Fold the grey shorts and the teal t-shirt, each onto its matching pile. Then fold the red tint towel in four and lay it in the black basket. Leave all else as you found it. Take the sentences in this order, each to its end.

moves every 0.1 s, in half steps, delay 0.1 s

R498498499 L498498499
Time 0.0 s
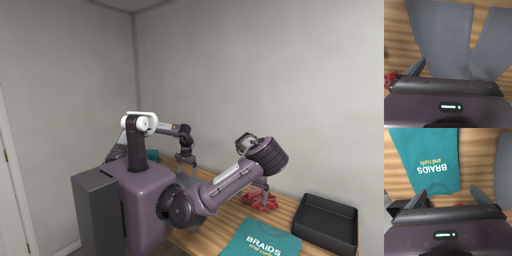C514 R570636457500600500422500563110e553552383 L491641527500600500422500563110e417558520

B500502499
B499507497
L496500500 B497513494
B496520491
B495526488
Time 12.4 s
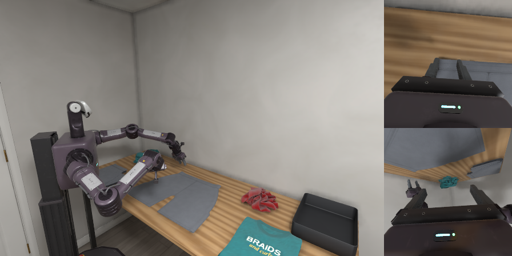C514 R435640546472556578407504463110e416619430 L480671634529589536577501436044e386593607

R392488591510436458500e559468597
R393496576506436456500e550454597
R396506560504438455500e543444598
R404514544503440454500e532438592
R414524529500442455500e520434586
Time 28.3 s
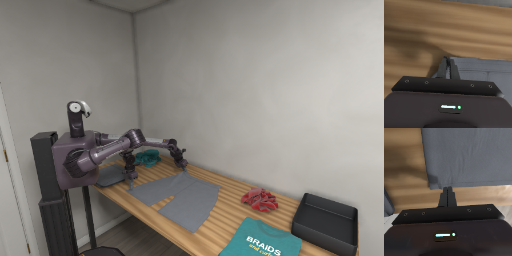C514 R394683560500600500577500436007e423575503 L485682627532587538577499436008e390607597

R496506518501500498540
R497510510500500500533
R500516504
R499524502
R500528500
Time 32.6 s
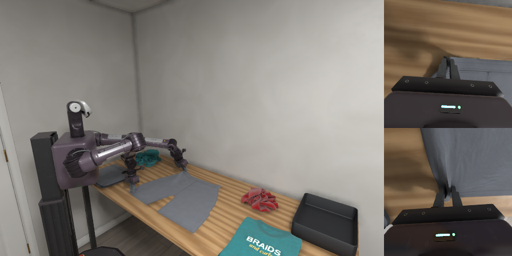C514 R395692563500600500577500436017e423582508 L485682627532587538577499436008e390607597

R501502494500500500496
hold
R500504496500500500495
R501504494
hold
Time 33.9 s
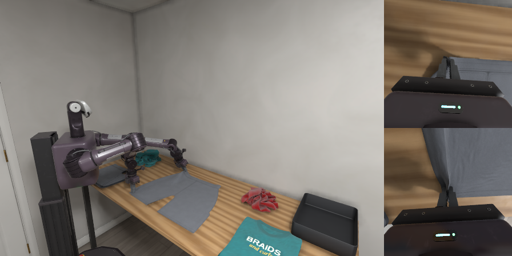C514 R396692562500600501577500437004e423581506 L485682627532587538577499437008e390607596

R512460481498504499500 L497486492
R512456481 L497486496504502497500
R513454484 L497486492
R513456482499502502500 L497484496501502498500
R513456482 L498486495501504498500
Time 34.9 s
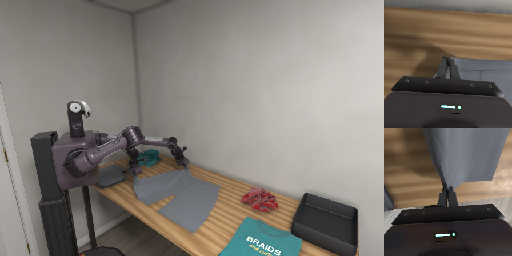C514 R404670553500600499575499434004e424568489 L488677625535585539575500433008e390604596

R521466475500502500500e494478463 L502488492504502497500
R522466473500502500500 L501488494504502497500
R523468471499504502500 L500488496502502496500
R524468474 L500488496502502496500
R523468476498502499500 L500488496
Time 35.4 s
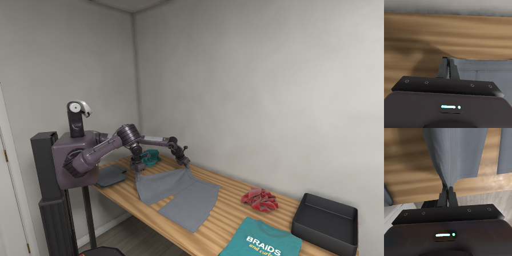C514 R411661546499600500573500432004e423563478 L491674623538583541573500432006e391603595

R517474479 L500490496503502499500
R511482483 L497494496
R504490491 L494496499
R499496497 L491496500501500498500
hold
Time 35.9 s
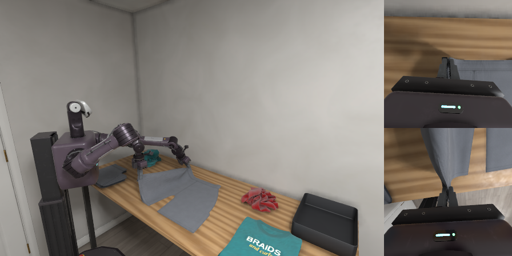C514 R416655541500600499573500431004e421561471 L492672622539582542573500431006e391604590

L492498503
hold
hold
hold
hold
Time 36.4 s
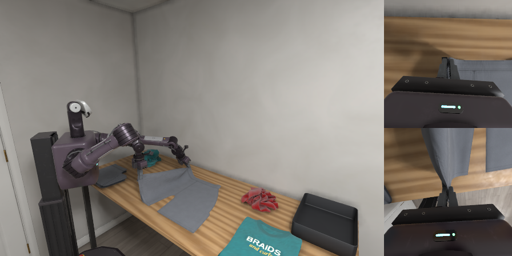C514 R416655541500600499573500431004e421561471 L492672622539582542573500431006e391603592

hold
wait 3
B501498500
B504491502
B508481505
B513470507
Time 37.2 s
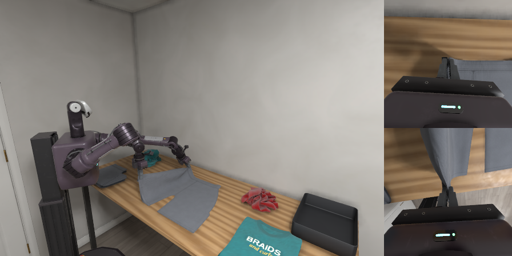C514 R417655540500600499573499432004e423561470 L493672622539582542573500432006e392603591

B518460509
B521453511
B523447512
B525444513
B526442514
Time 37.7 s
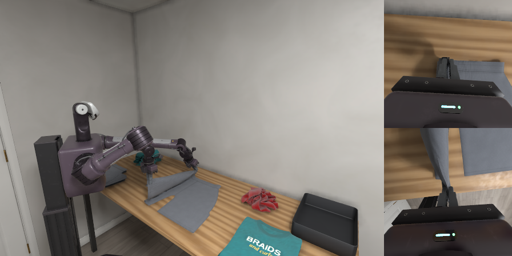C514 R437655524500600499576500435004e442561457 L509672609537582543576500434006e407604576

B526443514
B525445513
B522449512
B519455510
B516463509
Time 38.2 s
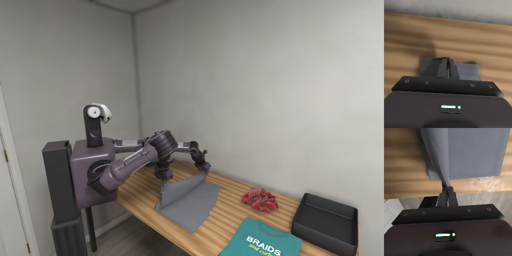C514 R461655507500600499579500438004e470561439 L529673595535582545579501438006e429603557

B513472507
B508483504
B503493501
hold
hold
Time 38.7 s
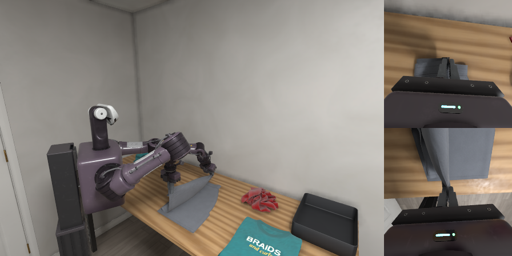C514 R470655501500600499580500440004e482561433 L536672590534582546580500440006e439603549

hold
hold
hold
hold
hold
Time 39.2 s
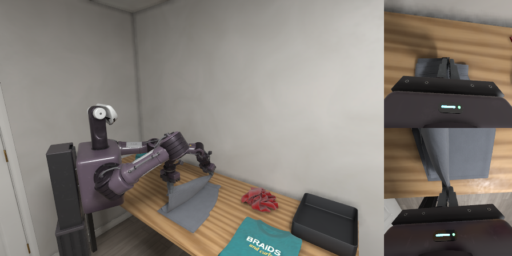C514 R469655501500600499580500440004e482561432 L536672590534582546580500440006e438603549

hold
hold
L492498498
R501502498
R506508492 L493502496
R513516484500502500500 L502504492499502497500
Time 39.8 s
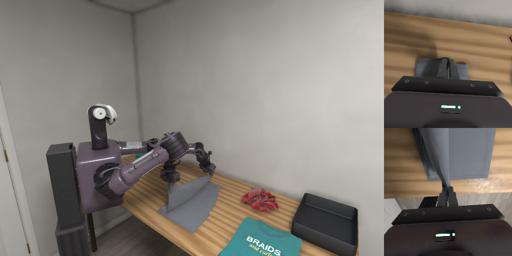C514 R469655501500600499580499440004e482561432 L536672590534582546580500440006e438603549

R523526476 L507506490499504497500
R530532472 L497516492500502500500e504522469
R530532470500502500500 L490524493501500503500e501522480
R528532471 L489522495500500504500e501520485
R524532474501502498500 L494516495499502502500e499520488
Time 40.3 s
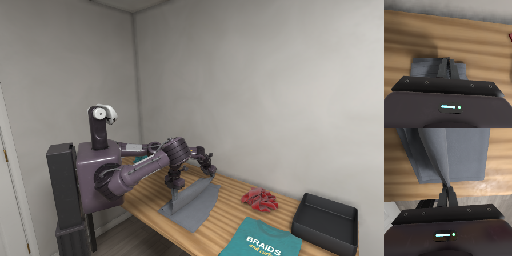C514 R475662496500600499579500439004e485565427 L538675588536582545579499438006e440608542

R522532478 L493514496e499516493
R521532481 L494514495
R518532482500502500500e509518491 L495512497500502500500e499514497
R515530483e513508497 L495512497e497506496
R513530487e513510502 L494510499
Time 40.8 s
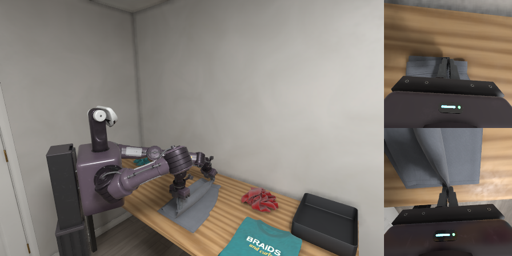C514 R483672489500600500578500438004e486571422 L538681587535583544578500437006e440612540

R512534486e511518501 L493514496499500502500
R513532488500502500500e511518501 L495510497
R511532487e510518503 L495512497
R511532487e511522501 L496512498498500504500
R510532489e513534496 L496510498
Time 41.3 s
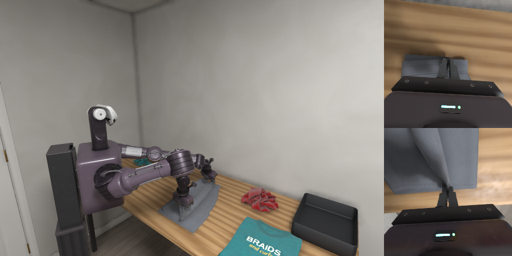C514 R487681486500600500577500437004e488575421 L539685586536583543577499436006e440613540

R510528489e513536493 L496510500
R507522490e509524496 L496508498
R504514493e506512501 L496504500
R499506497498502499500e504506504 Le485510557
Re504502506 Le485510557
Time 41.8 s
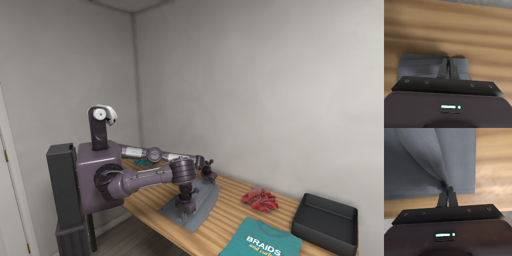C514 R491689483500600500577500437004e490581419 L539687585537583542576498436006e439615540

Le485508557
R498500499 Le485508557
Le491498540
hold
Re504494504 Le495520524
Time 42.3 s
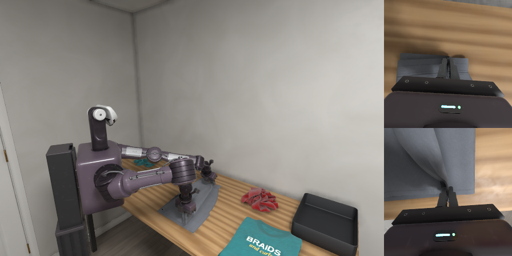C514 R491689483500600500577500436004e490582419 L539688585537583541576498435006e439613542

R498468499e503464508 Le492500530
R497468501e509474504 Le492488538
Re515492505 Le492490538
Re517498506 Le492490538
Re515496505 Le492490538
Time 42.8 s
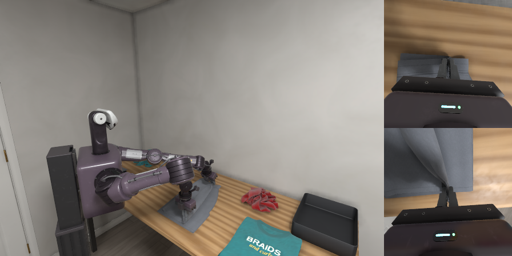C514 R491685483500600499577500436004e488580418 L539688585536583542577499436006e440617540

Re515496505 Le492490538
Re515496505 Le492490538
R497452501e502454505 Le492490538
Re502454505 Le492490538
Re514484507 L493498501e492490538
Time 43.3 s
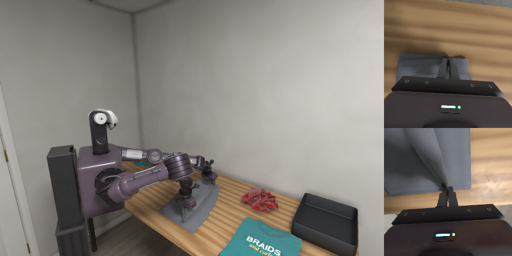C514 R491682483500600500577500436004e486576418 L539688585536583542577499436006e440617540

Re521498508 Le492490538
Re520496505 Le492490538
Re520496505 Le492490538
Re520496505 Le492490538
R496498500500500500524e519496507 L495498502501498503521e482490558
R498522499 L501496503
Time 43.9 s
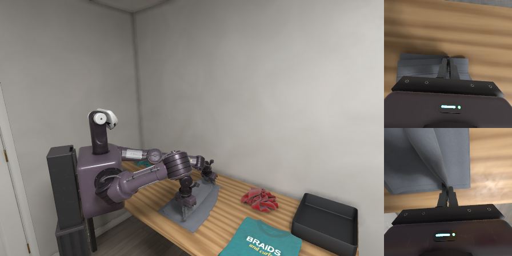C514 R491680483500600499577500436004e486575418 L539688585536583542577499436006e440617540

R496558498502500501540e533534514 L503498504501498507538e484492546
R495556497e537530516 L499502502501496512500e484486541
R496524498501500498500e530510511 L496500503e484480541
R497504501e525500508 L493504501e484482541
Re523496507 Le484482541
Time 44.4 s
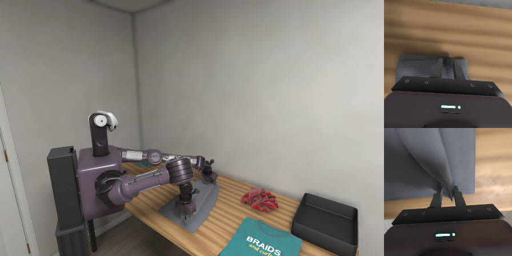C514 R491689483500600500577500436034e488581419 L540688586537583542577498436032e440618540

Re523496507 Le484482541
Re523496507 Le484482541
R498496499e523498503 L496502498e483484543
R502492496e523502498 L497498496e482488545
R505488494 L501490494
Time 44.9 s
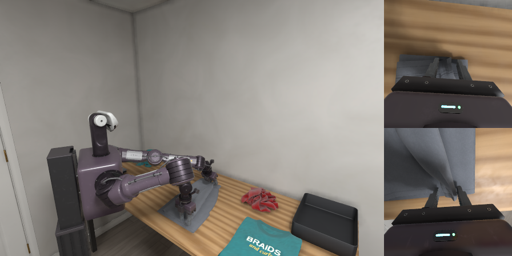C514 R491689483500600500577500436044e488581419 L540687586537583542577498436044e440618540

R510484489e521502486 L504482491e483488543
R515476483e521492484 L508476488500496509500
R524470479 L514464485501496507500
R527468473e514482476 L513462482504494506500
R530460470e513472479 L510462480506494505500
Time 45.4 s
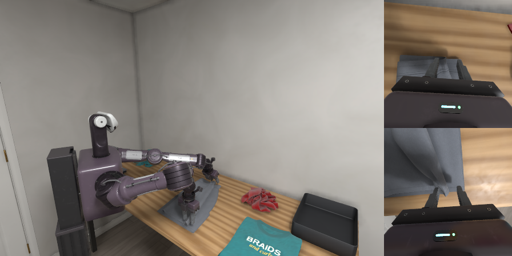C514 R496684478500600500577500436044e486583412 L542682582538582542576498435044e440616539

R528452476e512470481 L510452485507494504500
R516458481 L503468486505494507500
R510470489e504488491 L500476491e479538590
R504484497e510486503 Le479538592
Re517488506 Le476556606
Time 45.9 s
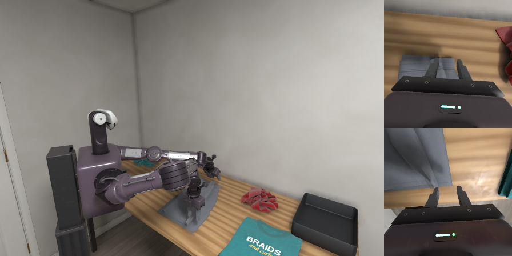C514 R502673473500600500577500436044e484578406 L544674578540580546576499435044e441611536

Re523492503 Le475570595
Re525490504 Le476574589
Re527492504 Le476576589
Re527492504 Le476576589
Re527492504 Le476576589
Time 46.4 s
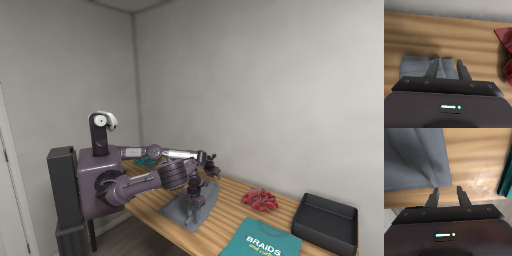C514 R502673473500600500577500436044e483578406 L544673579540580545576499435044e441609538

Re527492504 Le476576589
Re527492504 Le476576589
R496498503e527492504 Le476576589
Re526492506 Le476576589
Re527490504 Le476576589
Re525490504 Le476574589
Re525490504 Le476574589
Re525490504 Le476574589
Re525490504 Le476574589
Re525490504 Le476574589
Re525490504
Re525490504
L491498500500500500500 B500499501
B501493507
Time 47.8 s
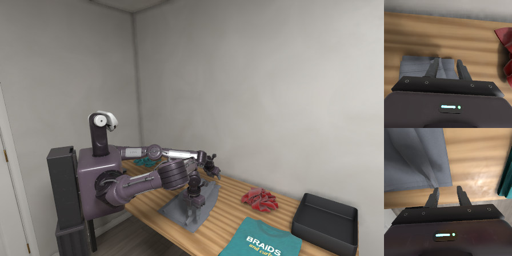C514 R502673474500600500577500436044e483578406 L544673579540580545576499435044e441609538

B503483518
B506471530
B508461540
B509453548
B510448553
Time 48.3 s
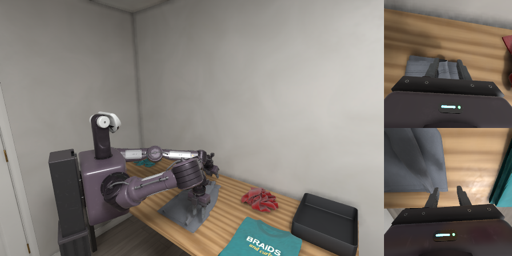C514 R510673476500600500583500445044e496578406 L541673585535580549582499443044e442610533

B511446555
B512447555
B511450552
B510455547
B508463539
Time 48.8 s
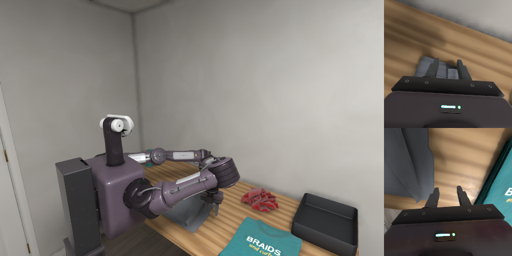C514 R527673481500600500593500463044e527578410 L534673594524580555592499462044e448610524

B505473529
B503483518
hold
hold
R497498501500502500503 L487498496500500500503 B500500500
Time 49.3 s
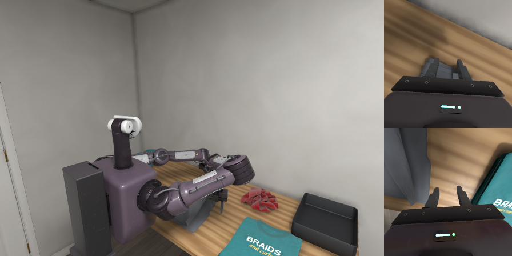C514 R533673484500600500596500470044e541578415 L531673598519580557595499469044e451609520

R499498502500508500500 L474496494496494498500e493490514
R503498504500514500507 L462496492494488499507e477470538
R499496511500524500500e499502515 L443494489490482497500e458454557
R496492516500532500508 L427490490487478496504
R498492517501534498500 L422484490487476496500
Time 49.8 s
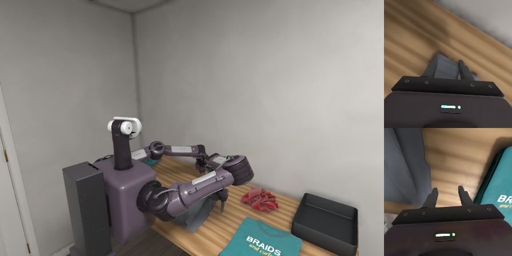C514 R533672486500600500590500457056e540579416 L522672596515583554598495480055e445602529

R497496514500534500504 L424492487486476497505
R500494513500534500500 L428490487484476496500
R500494513500534500505 L428492487484476496504
R499494515500534500500 L428492488486476497500
R499494515500534500504 L427492490486474497505
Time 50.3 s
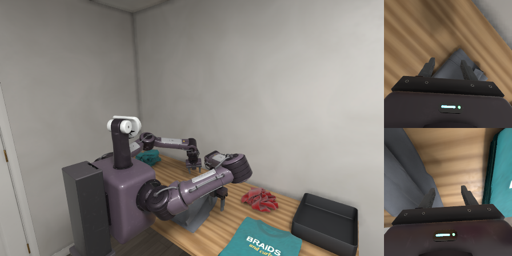C514 R533671491500600500571500430065e541579420 L502669593507589545599490504064e429592542

R499494515500534500500 L427490490484474496500e458480521
R499494515500534500505 L428490488484476496505e457472514
R500494513500536500500 L428490488486476497500e456474512
R500494513500536500505 L430490487486476497504e457478510
R501492516501534498500 L430488487486476497500e453482513
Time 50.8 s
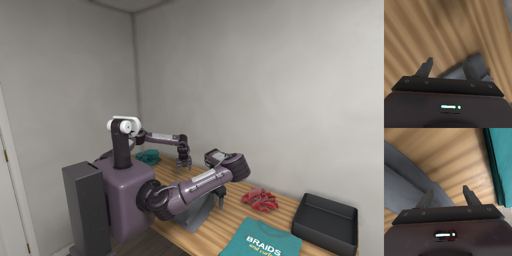C514 R533670495500600500546500411074e541580423 L485667590502594534596489526074e414585548

R501494516501534498504 L429490489486476497505e452486512
R499496515500534500500 L429490489484476496500e450490511
R500496513500534500505 L430490487484476496504e449492508
R500492513500534500500e491490522 L430490487486476497500e451490504
R500492513500534500504e487482522 L430490487486474497505e453486501
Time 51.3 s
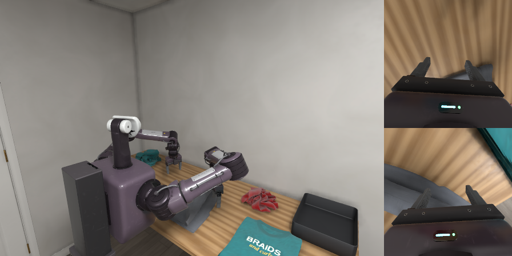C514 R534669500500600500511500401088e540581427 L464664587499598519585491551087e397580551

R500494513500534500500e491492522 L432488488486474497500e451490500
R500496513500534500505e494502521 L432488488486476497504e447500503
R500494513500534500500 L433488487486476497500e446502500
R500494513500532500500 L435490487486478497503e450494493
R501496512500526500500 L447492489488482496500e462496492
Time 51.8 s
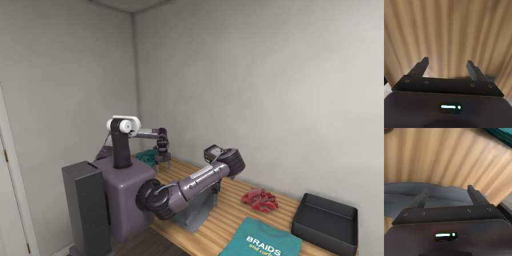C514 R534667504500600500478500403097e538578432 L445662584499600505570497571099e380578551

R501496507500518500500e493496514 L464492491492486498500e475502496
R502496501500510500500 L480494495
R501498498500504500503
hold
hold
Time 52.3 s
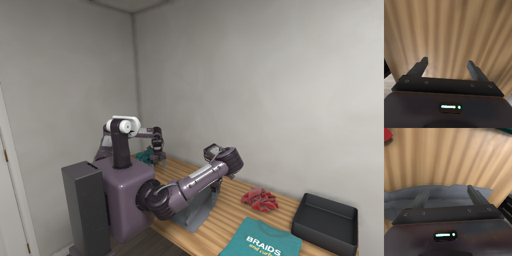C514 R534667506500600499466499406097e537578434 L438661583500600500564500577099e372578550

hold
hold
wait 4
R500500496 L501498498
hold
R502500496
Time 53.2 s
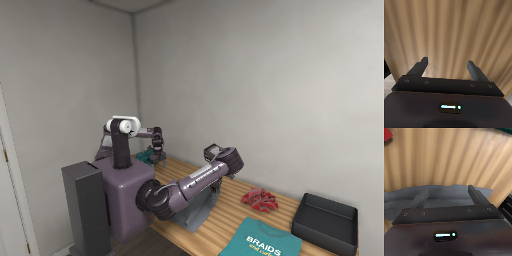C514 R534667506500600499466499406100e537578434 L438661583500600500564500577099e373578550

hold
hold
R485502513
R468508529501504498500
R451514549501508498500 L498500499
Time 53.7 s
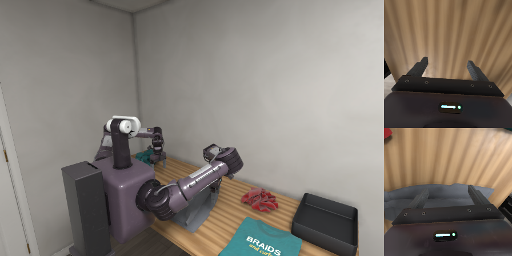C514 R532668508500600499466499406100e537578435 L439660583500600500564500577099e373578550

R438518565502510501500
R431520571502510501500
R432520569500510500500e456516579
R436520564501512498500e451516576
R440520562503510499500e452522570
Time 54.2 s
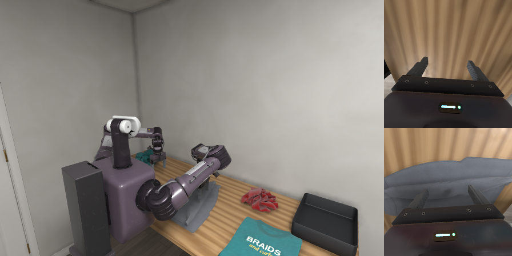C514 R515673526500600500457500410100e528582453 L438661583500600500564500577099e373578550

R444520559502508501500
R448522555502508501500 L502498496
R450524551
R453526550
R462528539
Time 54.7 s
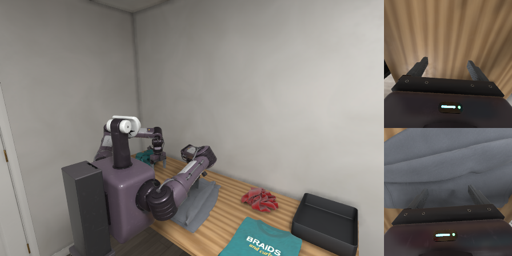C514 R501679541500600500451500413100e515589470 L438661583500600500564500577099e373578550

R474528525
R491530509
R502530496
R506524492
R504518491
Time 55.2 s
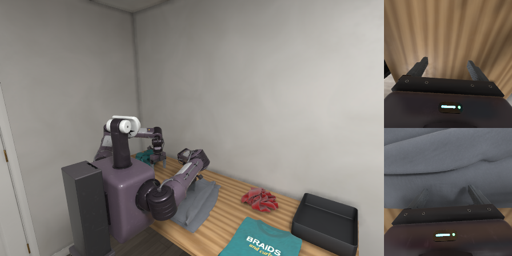C514 R495688547500600500451500413100e507596476 L439661583500600500564500577099e373578550

R501508494
hold
hold
hold
hold
R504496493
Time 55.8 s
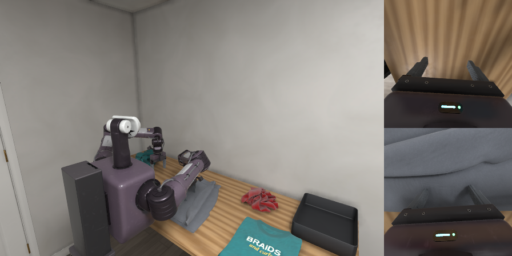C514 R496690547500600501451501413100e508597476 L438661583500600500564500577099e373578550

R507494490
R512494486498500499500
R516494481
R519496476
R521498470
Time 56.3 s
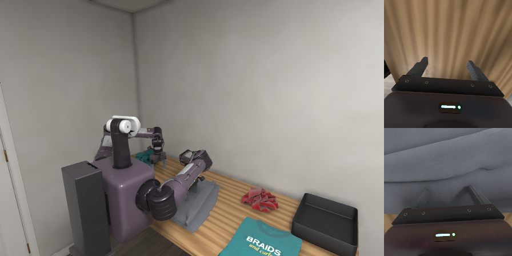C514 R499689544501600500451500413100e510596474 L438661583500600500564500577099e373578550

R526500466e526490479
R527500464
R528498462
R530498463
R530498462
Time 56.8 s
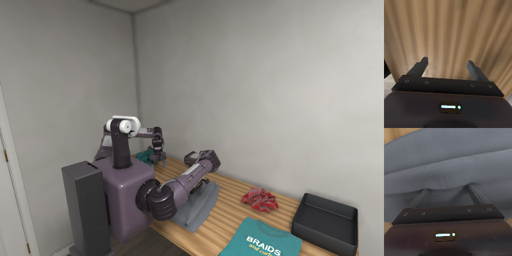C514 R506689535501600500451500413100e519593467 L438661583500600500564500577099e373578550

R531498460
R532498458500500500497
R532498458500500500509
R533498461
R533498461
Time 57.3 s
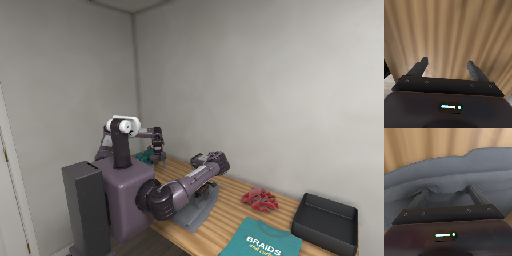C514 R515689525501600500451500413098e529592458 L438661583500600500564500577099e373578550

R535498457e521492468
R535496457e519490467
R535492457
R534490459
R534484459
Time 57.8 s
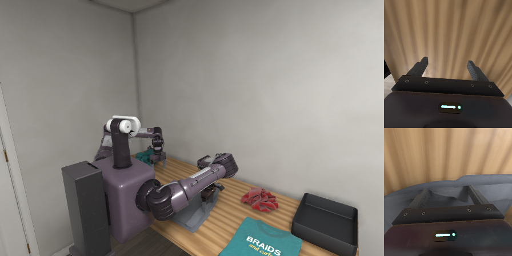C514 R525688514501600500451500413099e535589447 L438661583500600500564500577099e373578550

R533474461
R532460462
R530450466
R525456472
R517470479
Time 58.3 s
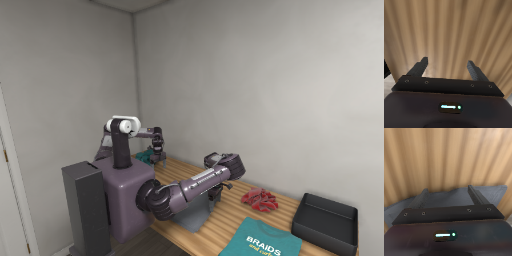C514 R534680505501600500451500413099e539585435 L439661583500600500564500577099e373578550

R508486488
R503496495
hold
hold
R494498504500502500500 L514502485
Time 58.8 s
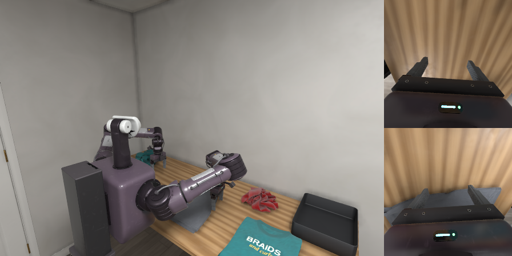C514 R536676503500600500451500413099e540583432 L439661583500600500564500577099e373578550

R488500510500504500500e493496519 L532508471500498500497
R484504514500506500500 L554514455
R479504519500508500497 L572518442
R478502522502508501500 L581520437
R478502522502508501500 L581520436e574502499
